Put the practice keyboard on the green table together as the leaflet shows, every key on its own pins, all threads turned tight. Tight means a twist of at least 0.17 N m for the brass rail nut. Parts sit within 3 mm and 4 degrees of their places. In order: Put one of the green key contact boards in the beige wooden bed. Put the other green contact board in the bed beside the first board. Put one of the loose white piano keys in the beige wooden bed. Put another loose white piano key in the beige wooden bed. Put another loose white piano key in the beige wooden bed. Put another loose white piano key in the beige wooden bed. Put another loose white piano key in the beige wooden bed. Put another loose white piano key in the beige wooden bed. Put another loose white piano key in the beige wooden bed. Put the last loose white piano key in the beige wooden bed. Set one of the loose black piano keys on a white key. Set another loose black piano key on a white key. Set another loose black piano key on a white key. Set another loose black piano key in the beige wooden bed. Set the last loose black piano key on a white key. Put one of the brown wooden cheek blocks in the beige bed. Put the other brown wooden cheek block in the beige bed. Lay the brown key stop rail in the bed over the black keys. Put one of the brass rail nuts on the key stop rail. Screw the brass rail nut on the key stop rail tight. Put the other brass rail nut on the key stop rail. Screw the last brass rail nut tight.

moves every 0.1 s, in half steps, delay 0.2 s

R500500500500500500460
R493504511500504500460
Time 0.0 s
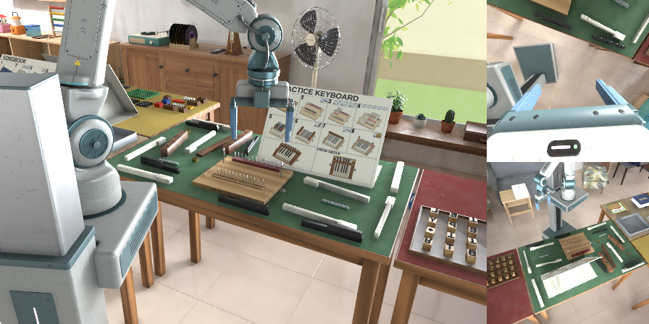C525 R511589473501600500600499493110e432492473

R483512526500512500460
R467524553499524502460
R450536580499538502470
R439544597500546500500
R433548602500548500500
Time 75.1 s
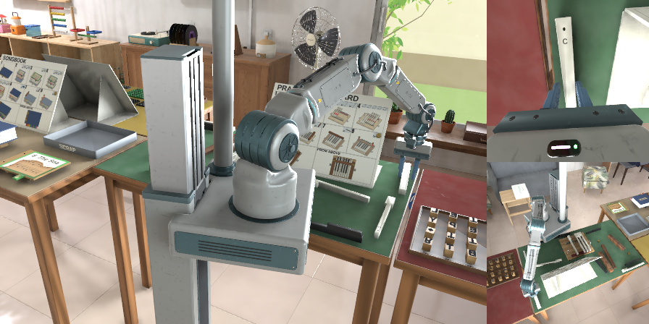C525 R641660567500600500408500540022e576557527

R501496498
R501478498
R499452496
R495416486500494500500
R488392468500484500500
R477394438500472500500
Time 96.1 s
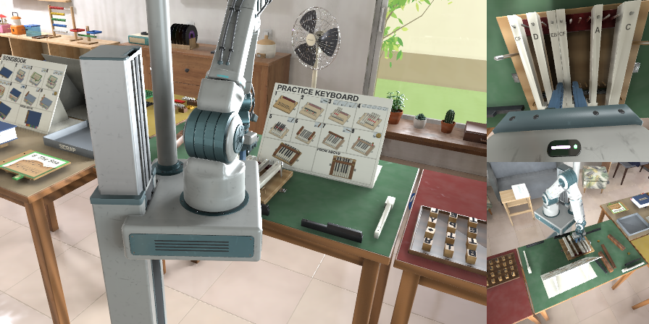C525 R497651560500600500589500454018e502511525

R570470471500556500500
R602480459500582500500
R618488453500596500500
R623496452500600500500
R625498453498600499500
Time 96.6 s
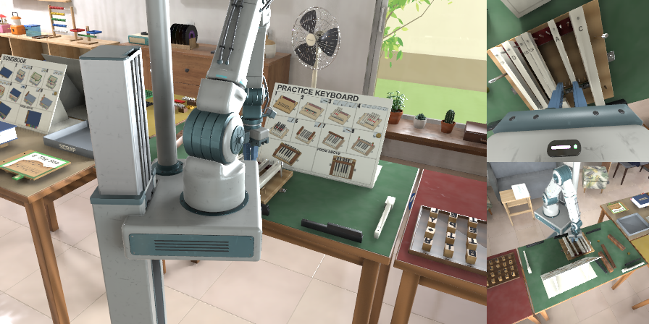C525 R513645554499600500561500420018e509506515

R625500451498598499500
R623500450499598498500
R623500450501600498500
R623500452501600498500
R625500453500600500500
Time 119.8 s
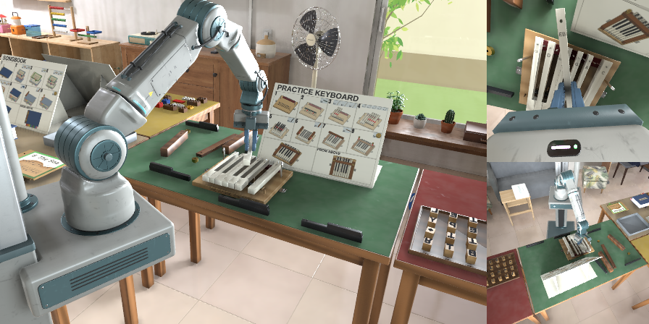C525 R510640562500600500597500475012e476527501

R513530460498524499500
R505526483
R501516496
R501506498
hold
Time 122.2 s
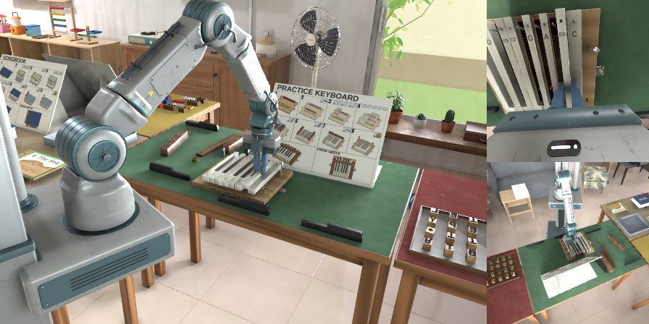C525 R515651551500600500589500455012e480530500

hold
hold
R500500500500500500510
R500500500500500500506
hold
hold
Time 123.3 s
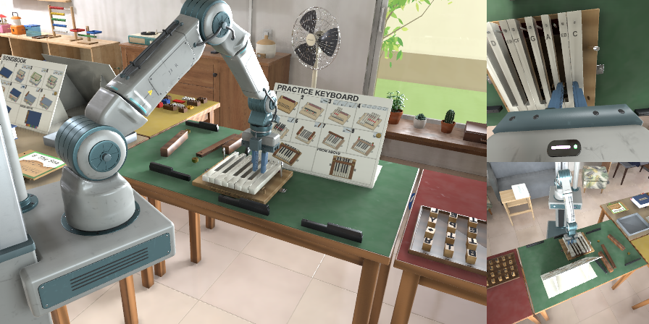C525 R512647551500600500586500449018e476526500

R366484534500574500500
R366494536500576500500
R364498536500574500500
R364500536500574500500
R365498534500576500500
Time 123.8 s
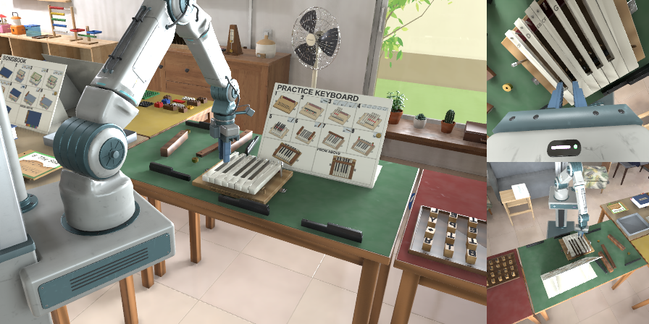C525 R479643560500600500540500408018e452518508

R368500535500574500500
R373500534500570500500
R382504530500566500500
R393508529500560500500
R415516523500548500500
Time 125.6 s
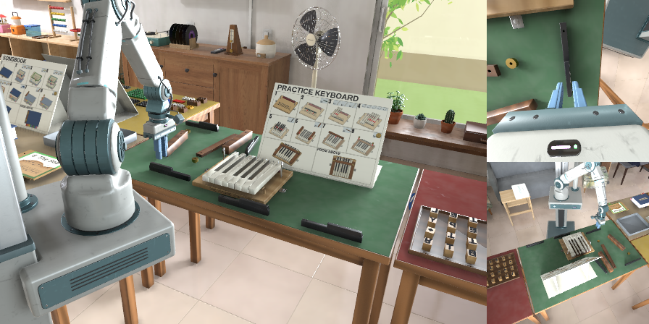C525 R432650571499600500453499412023e417524519

R500526500
hold
hold
hold
R500500500500500500477
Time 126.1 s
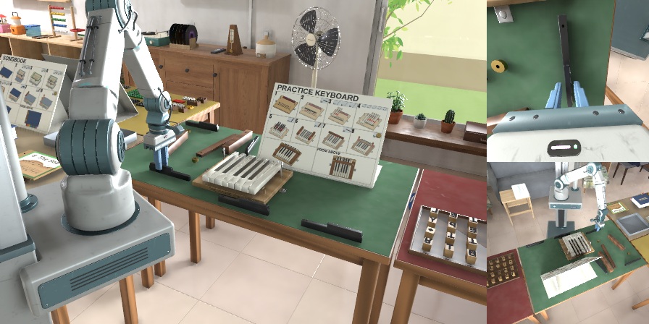C525 R431658572500600500454500411023e417527522

hold
hold
hold
R500496500
R500478500
R504454499500498500500
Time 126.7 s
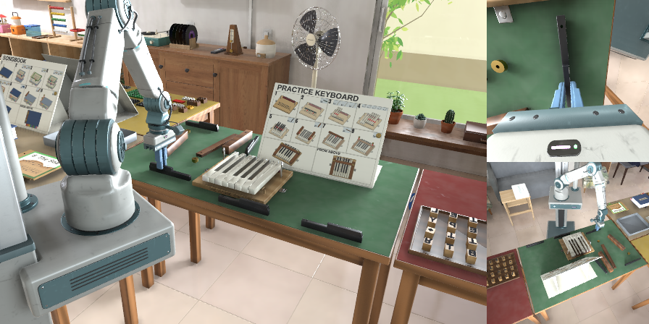C525 R431657572500600500454500411010e417527522

R521424497500482500500
R545404495499462502500
R578414494499436502500
R604438491500414500500
R619468491500400500500
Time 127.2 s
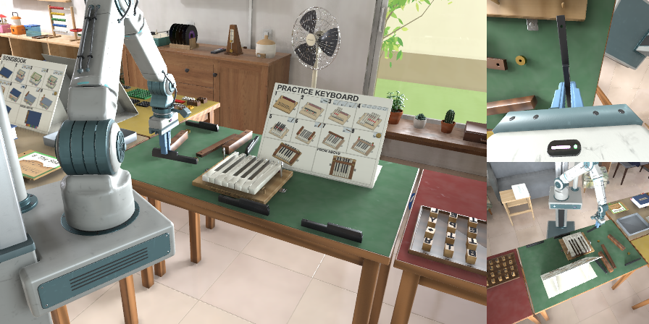C525 R440639571500600500478500402010e424516513

R620484491500398500500
R617500490499400502500
R610506490500406500500
R602514490500414500500
R587520492500424500500
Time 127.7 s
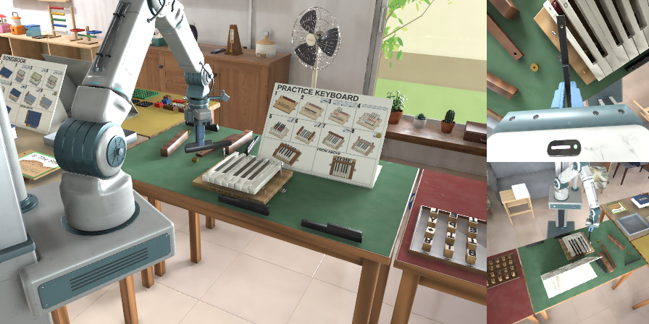C525 R471635569500600500561500421010e448517509

R559532495500448500500
R532538498501472498500
R511530499501488498500
R502516501
R500506500
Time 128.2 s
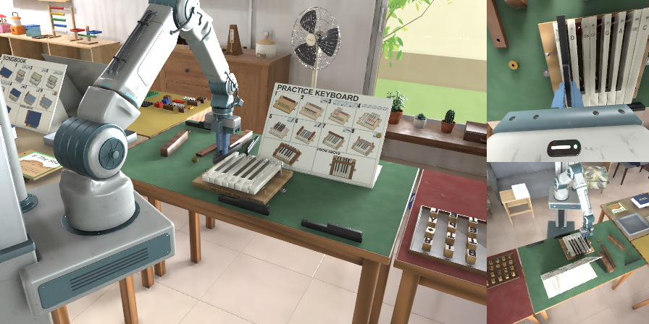C525 R484642568500600500588500452010e460523509

hold
hold
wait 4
R502500499
R505502495500498500500
R505504495
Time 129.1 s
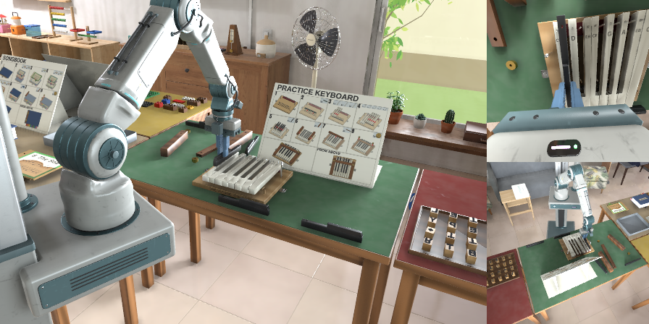C525 R484643568500600500588500452010e460523510

R503508497500498500500
R502510499
R502512499
R502510501
R500510500
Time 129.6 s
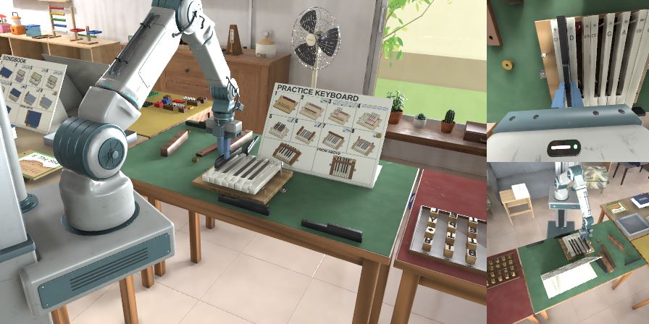C525 R485646568500600500589500454010e461525510

R500510500
R501512498
R500512500
R500512500
R500510500
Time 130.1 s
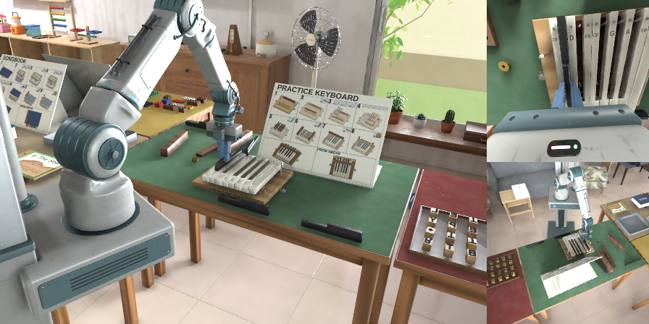C525 R485648568500600500589500454010e461526512

R500510500
R500508500
hold
hold
hold
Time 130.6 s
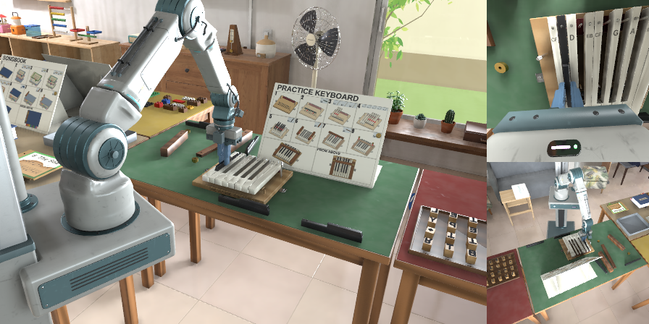C525 R485651568500600500589500454010e462527512

R501500498499500502510
R501500498499500502506
R500500500
hold
R498498499
R501484496500498500500
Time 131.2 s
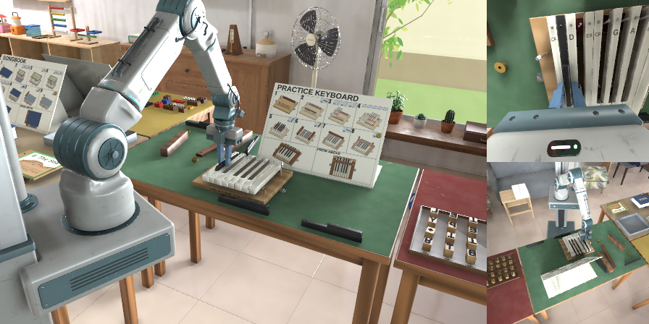C525 R485651568500600500589500454016e462528512

R505468489500490500500
R520464458500464500500
R533472422500436500500
R545482396502418501500
R547490386502410501500
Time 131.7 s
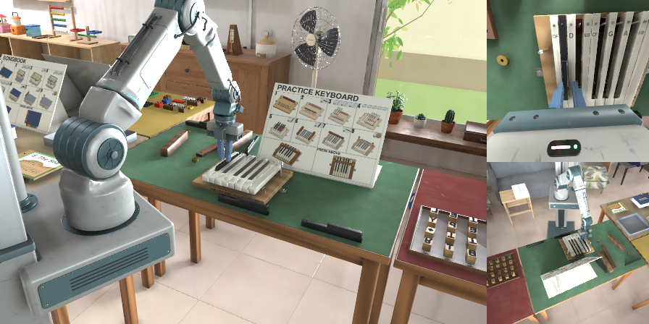C525 R489645559500600500597500477016e465521504

R548496384499406502500
R547498388499406502500
R545502394500410500500
R542504399500416500500
R538506407500424500500
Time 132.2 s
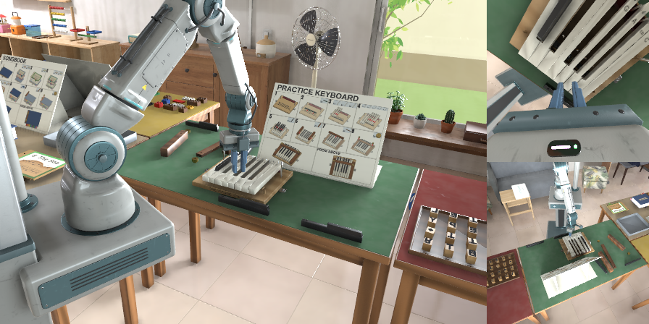C525 R501643533499600500588500548016e478515482

R535512418500434500500
R523520444500454500500
R512526472500476500500
R505518491
R501508498498498499500
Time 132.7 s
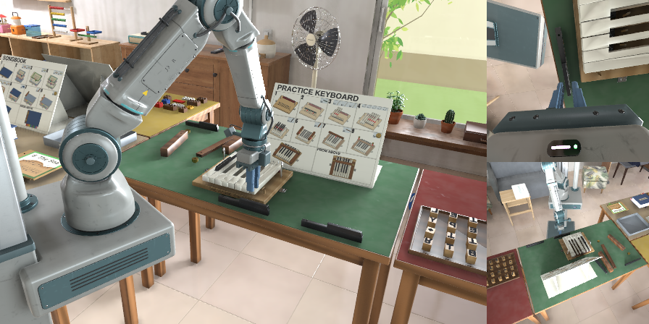C525 R509646514500600501548500588016e486516469

R500500500
hold
hold
hold
hold
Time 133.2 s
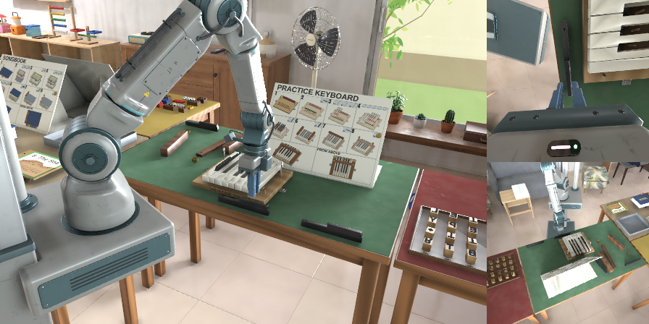C525 R510648513500600500546500589016e486517469

R499518502500502500507
R499538504
R499546504
R499542502
R499524498
R500510500
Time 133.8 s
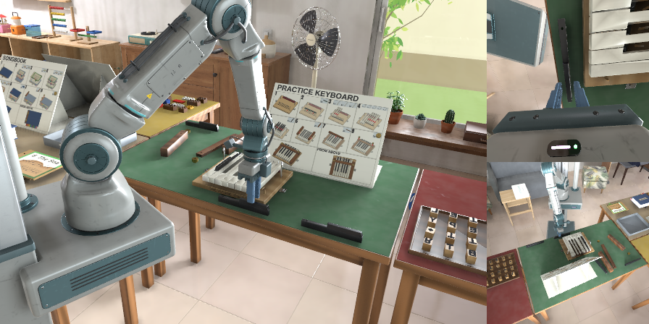C525 R509656514500600500547500588023e490522474

R500500500
hold
R500500500500502500477
hold
hold
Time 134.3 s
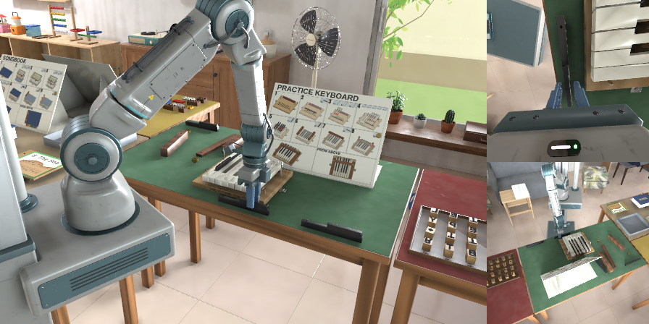C525 R509658514500600500547500588023e490522475

hold
R501496498
R500480500
R499458504500502500500
R492430523500518500500
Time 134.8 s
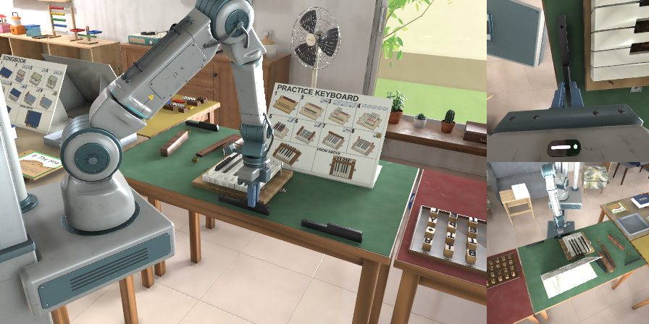C525 R509656514500600500548500588010e489521474

R486416546500540500500
R477426577500566500500
R471448600500586500500
R465472613500596500500
R465488615500598500500
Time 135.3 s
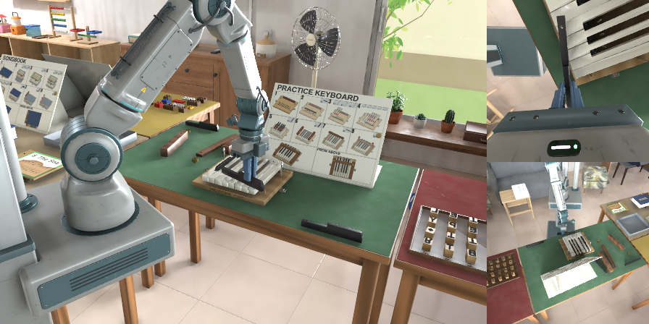C525 R505639528500600500581500559010e478513478

R466498609500596500500
R468504603500592500500
R471506594500584500500
R474512582500574500500
R484520558501550498500
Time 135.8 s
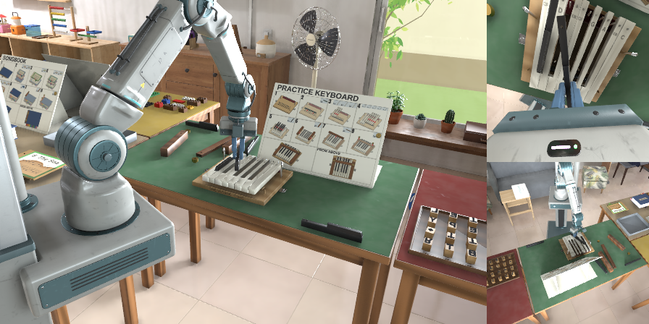C525 R495638556499600500598501480010e468518499

R492526531501528498500
R497522510
R499512502
R500506500
R500502500
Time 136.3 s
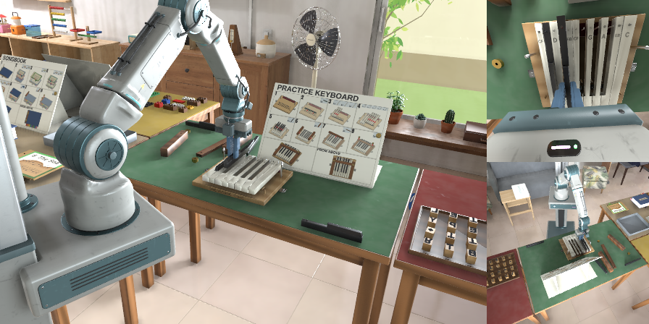C525 R493643564500600500590500456010e465523506

hold
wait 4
R498500499500502500500
R495502503500504500500
R493504502
R495508503500502500500
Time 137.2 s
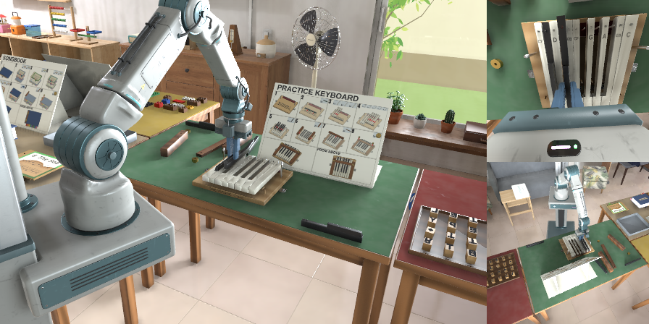C525 R492643564500600500589500455010e465524507

R498510499
R500510500
R500510500
R500512500
R500512500
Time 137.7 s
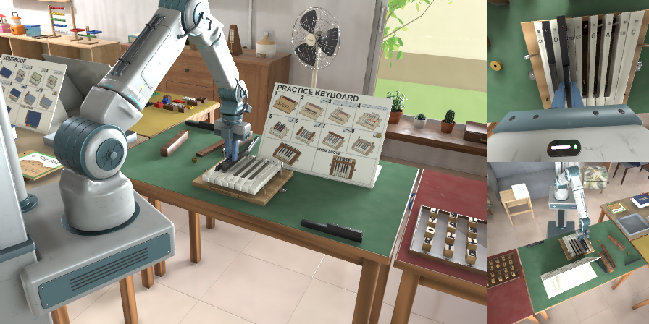C525 R492646564500600500589500454010e465525508

R500512500
R500512500
R500512500
R500510500
R500508500
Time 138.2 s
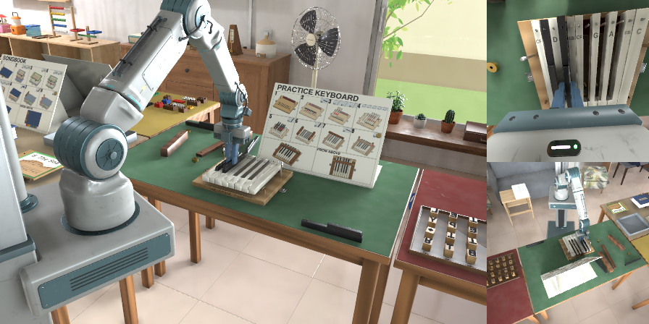C525 R492649564500600500589500454010e466527509

R501508498
hold
hold
hold
R500498500500500500510
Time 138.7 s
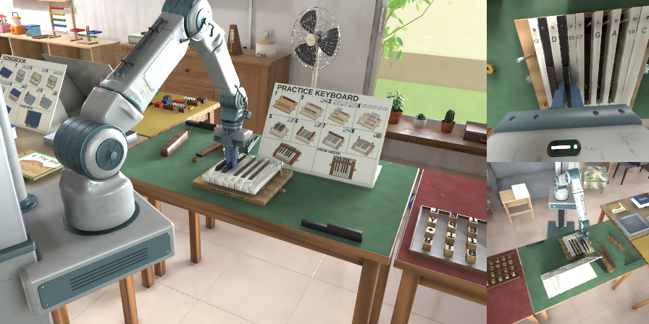C525 R492651564500600500589500454010e466528510

R500498500500500500506
hold
hold
R501498498
R503482495500498500500
R512466487500492500500
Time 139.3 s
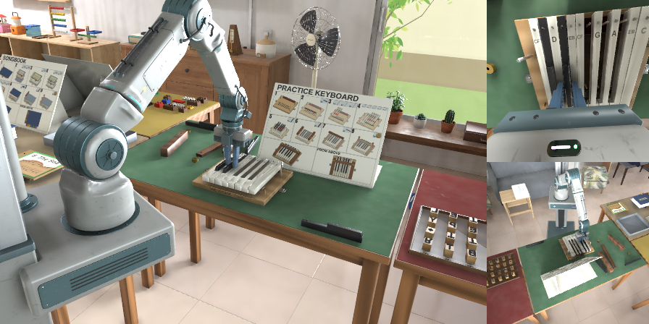C525 R492651564500600500589500454016e466528510

R541462455500476500500
R570472424500458500500
R590482404499448502500
R594492399499446502500
R592498398500446500500
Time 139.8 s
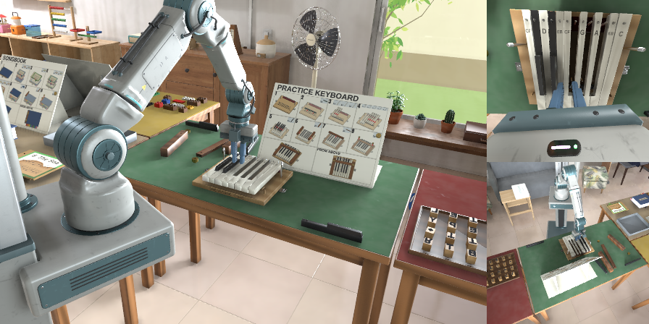C525 R502644553500600500597500474016e474522498

R592500398502444501500
R592500398500444500500
R594500399500444500500
R591500400500444500500
R592500398500444500500
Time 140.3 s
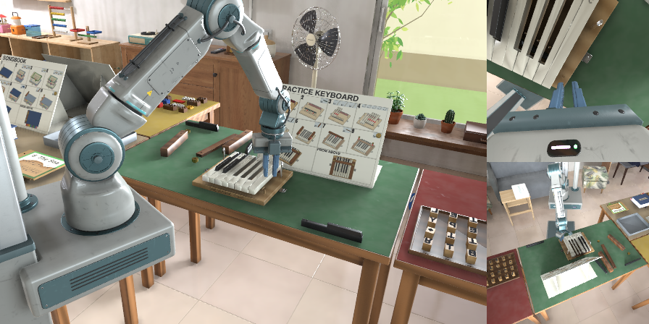C525 R527643527500600500597500523016e489522477

R592502398500444500500e549528412
R593500401500444500500e544532413
R589502402500446500500
R585504409500450500500
R576506417500454500500
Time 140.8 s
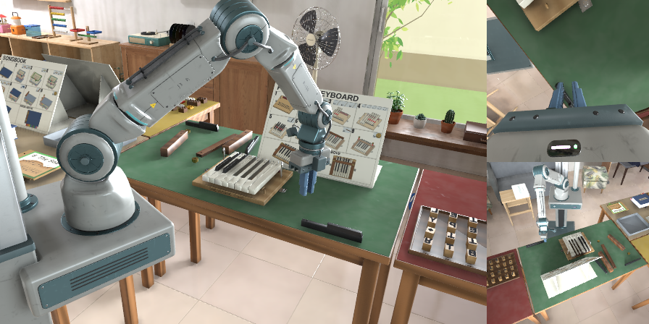C525 R552643502500600500574500567016e501529456

R568512425500460500500
R548520447500472500500
R527526470500482500500
R511520490
R503508497501498498500
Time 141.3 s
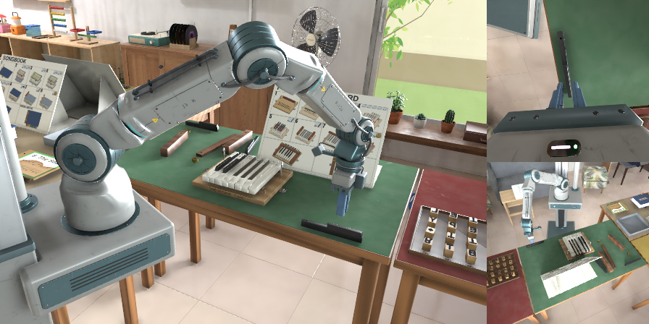C525 R568646483499600500547501588016e507539445

hold
hold
hold
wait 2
R500518500500500500507
R499538502
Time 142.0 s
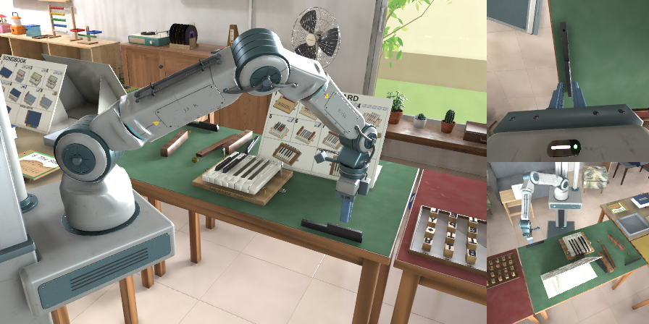C525 R569648483500600500545500589016e507540444

R499548502
R500542500
R498526499
hold
hold
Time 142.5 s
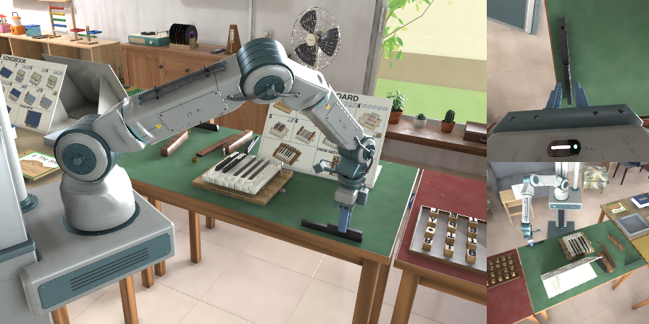C525 R569657483500600500545500589023e510545445

hold
R500500500500500500477
hold
hold
hold
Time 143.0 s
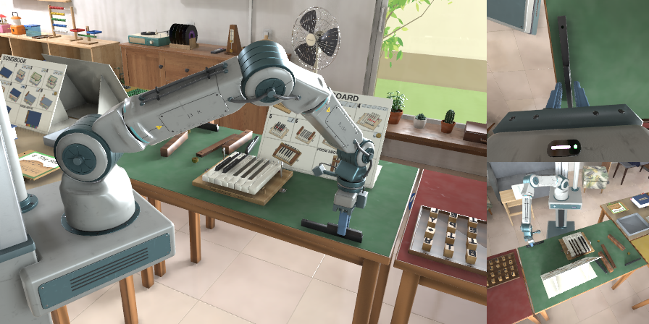C525 R569658483500600500545500589010e510545445

R500496500
R500478500
R497456505500502500500
R482428522500514500500
R461412545500526500500
R439424573500540500500
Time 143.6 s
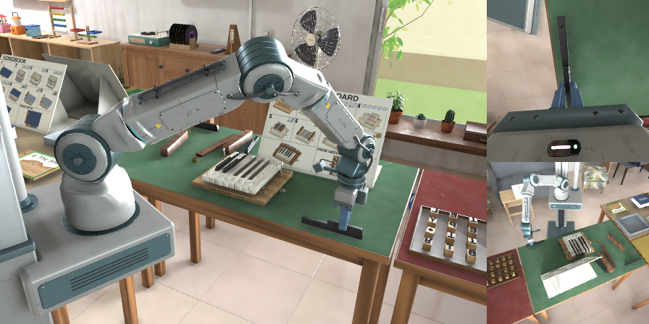C525 R568652484500600500546500589010e507539446

R424450589500550500500
R418476598499556502500
R415488599499558502500
R415496601500560500500
R415500601498560499500
